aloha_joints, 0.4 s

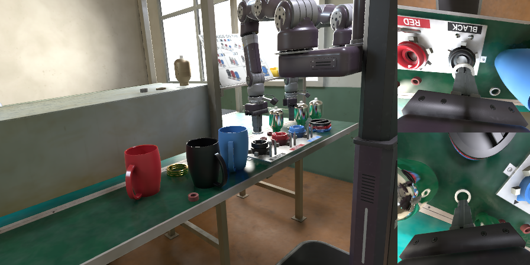R joints 28 78 14 71 1 17 -68, 437 -385 813, -1 1 -100, -64 77 1, 0. L joints -24 69 4 119 1 -12 19, 322 69 866, -1 1 -100, 9 100 1, 4. Torso joints 871. Base. Camera -446 1026 1197, 75 -61 -25, -65 -76 -9
[-0.427, 1.212, 0.068, 2.073, 0.011, -0.204, 0.328, 0.04, 0.480, 1.362, 0.240, 1.247, 0.016, 0.299, -1.193, 0.00, 0.871, 0.000, 0.000, 0.000]

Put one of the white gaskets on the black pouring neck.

[-0.449, 1.271, 0.078, 2.018, -0.013, -0.223, 0.373, 0.07, 0.480, 1.363, 0.240, 1.246, 0.017, 0.300, -1.194, 0.00, 0.871, 0.000, 0.000, 0.000]
